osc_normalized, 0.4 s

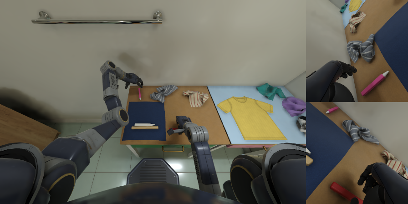R 352 -161 822, 0 0 -100, 100 4 0, 17, tips 18 24 106, 17 69 107, 7 44 74, -10 40 66, -21 39 60. L 648 146 883, 25 3 -97, -14 99 0, 96, tips 15 12 123, 21 -106 124, 4 -106 125, -13 -107 122, -28 -104 102. Base. Head 0 54. Camera 106 0 1447, 58 0 -82, 0 -100 0

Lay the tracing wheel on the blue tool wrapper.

[0.000, -0.034, -0.015, 0.000, 0.000, 0.000, 0.65, 0.000, 0.000, 0.000, 0.000, 0.000, 0.000, 0.000, 0.000, 0.000, 0.000, 0.000, 0.000, 0.000, 0.000, 0.000, 0.000, 0.000, 0.000, 0.000, 0.000, 0.000, -1.00, 0.000, 0.000, 0.000, 0.000, 0.000, 0.000, 0.000, 0.000, 0.000, 0.000, 0.000, 0.000, 0.000, 0.000, 0.000, 0.000, 0.000, 0.000, 0.000, 0.000]
